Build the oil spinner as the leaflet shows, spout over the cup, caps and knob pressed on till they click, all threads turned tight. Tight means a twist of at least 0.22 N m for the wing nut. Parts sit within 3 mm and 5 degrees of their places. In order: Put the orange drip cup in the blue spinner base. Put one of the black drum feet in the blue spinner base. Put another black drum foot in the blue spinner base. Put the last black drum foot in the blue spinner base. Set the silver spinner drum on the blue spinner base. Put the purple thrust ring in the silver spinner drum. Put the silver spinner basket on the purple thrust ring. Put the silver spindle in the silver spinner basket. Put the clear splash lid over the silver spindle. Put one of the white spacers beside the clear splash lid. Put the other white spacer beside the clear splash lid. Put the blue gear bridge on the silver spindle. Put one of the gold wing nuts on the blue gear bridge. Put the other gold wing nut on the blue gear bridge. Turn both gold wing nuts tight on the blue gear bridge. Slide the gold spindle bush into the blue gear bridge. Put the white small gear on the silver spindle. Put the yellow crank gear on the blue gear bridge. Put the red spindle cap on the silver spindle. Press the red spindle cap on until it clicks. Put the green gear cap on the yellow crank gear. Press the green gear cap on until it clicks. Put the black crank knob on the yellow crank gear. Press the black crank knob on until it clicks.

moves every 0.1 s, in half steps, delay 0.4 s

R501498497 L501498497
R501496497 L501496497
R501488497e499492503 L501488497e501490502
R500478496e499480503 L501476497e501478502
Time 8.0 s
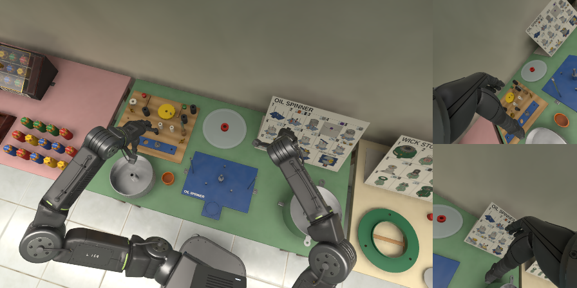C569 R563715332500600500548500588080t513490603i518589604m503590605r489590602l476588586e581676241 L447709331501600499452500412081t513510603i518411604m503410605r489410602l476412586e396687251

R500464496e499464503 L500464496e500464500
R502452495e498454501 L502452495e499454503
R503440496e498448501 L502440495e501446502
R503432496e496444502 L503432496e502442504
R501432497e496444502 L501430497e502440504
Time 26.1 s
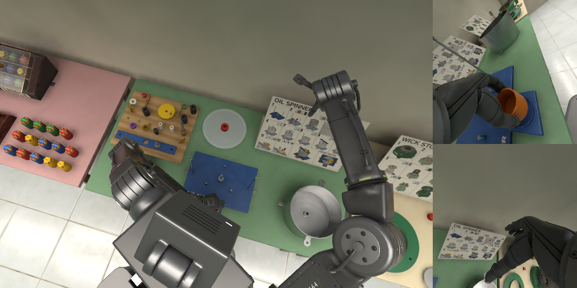C569 R581658341500600500571500570080t513490603i518589604m503590605r489590602l476588586e572618249 L508797288500600500403500475050t513493604i520431605m505431605r491465547l482465543e429726324

L500500500
hold
L500500500
L499500498
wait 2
L498508496501500502500
L498516496502500504500
L498522496
L498522496
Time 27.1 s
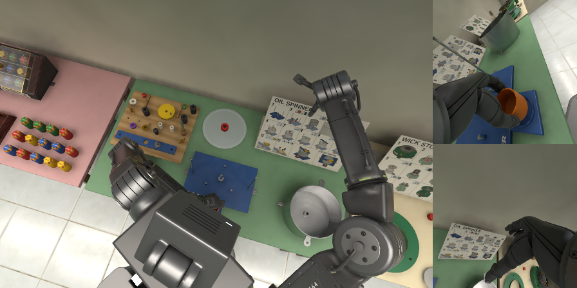C569 R581658341500600500571500570080t513490603i518589604m503590605r489590602l476588586e572618249 L508797288500600500403500475050t513493604i520431605m505431605r491465547l482465543e429726324

hold
L500508496
hold
hold
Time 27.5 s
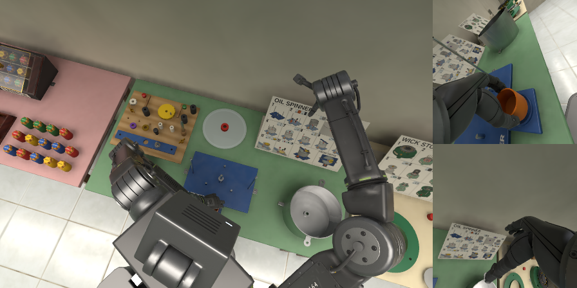C569 R581658341500600500571500570080t513490603i518589604m503590605r489590602l476588586e572618249 L508800288499600501403499475050t513493604i520431605m505431605r491465547l482465543e430727323

hold
Lt500488499i500505500m500507499r500499500
L499498498t500496500i500502500m500502500
L499496498t500501500i500499500m500499500r500501500
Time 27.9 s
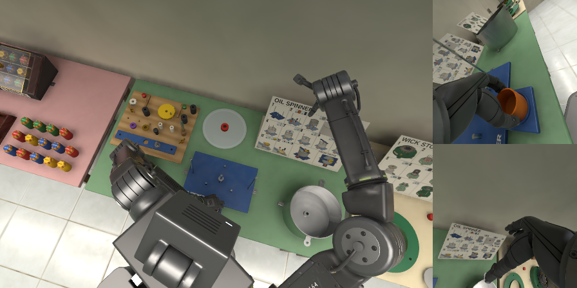C569 R581658341500600500571500570080t513490603i518589604m503590605r489590602l476588586e572618249 L508802288499600501403499475050t513494604i520431605m505431605r491465547l482465543e430727323

L499492498t500501500i500499500m500499500r500501500
L501478497t500501500i500498500m500498500
L501464497502500499500t500502500i500497500m500498500
L499450498503500494500t500505500i500493500m500493500r500500501l500500501
L496442497505500484500t500504500m500494500r500500503l501502502
L495430498508500473500t500502500r500501503l500501504
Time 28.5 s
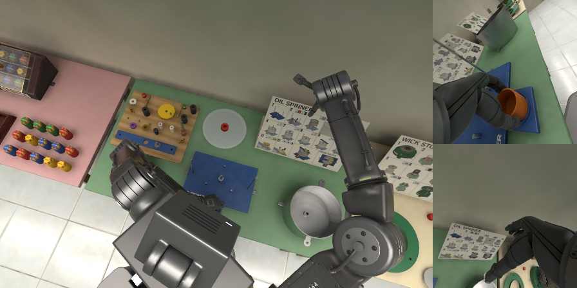C569 R581658341500600500571500570080t513490603i518589604m503590605r489590602l476588586e572618249 L508801288499600501403499475053t513496604i520430605m505430605r491465547l482465543e430727323

L494416497510500465500r500501506l500501503
L494404497512500459500t500499500
L493398495512500455500l500500501
L494396494512500455500r500500502l500500501
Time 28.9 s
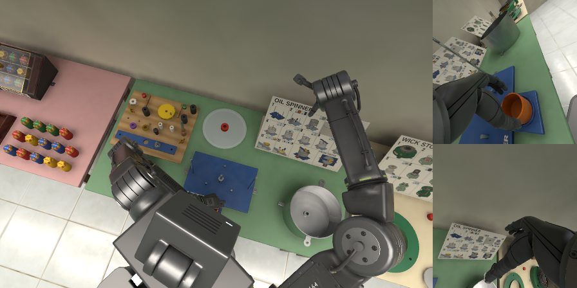C569 R581658341500600500571500570080t513490603i518589604m503590605r489590602l476588586e572618249 L508795288502600502403502475062t513499604i520424605m505424606r492466548l482466544e428725324

L495396496511502453500l500500501
L495398496512502455500l500500501
L495404496511502458500l501500501
L495420496508500464500l501500502
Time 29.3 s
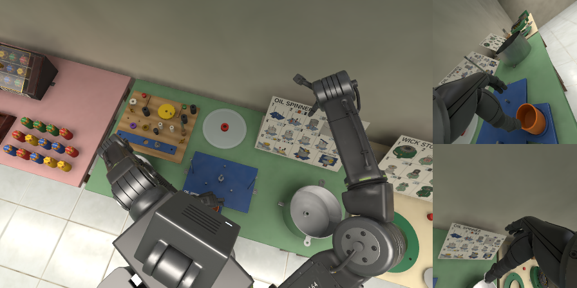C569 R581658341500600500571500570080t513490603i518589604m503590605r489590602l476588586e572618249 L508781288522597507406523475064t513499604i520423605m505423605r492467554l482467547e420720324

L495440496507500471500
L498464496
hold
hold
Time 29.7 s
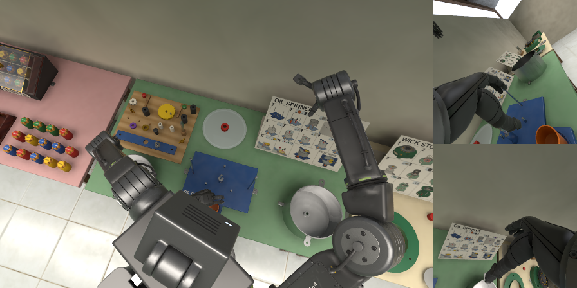C569 R581658341500600500571500570080t513490603i518589604m503590605r489590602l476588586e572618249 L508763288547587513415548478063t513499604i520423605m505423605r492467555l482467548e412713325

hold
hold
hold
hold
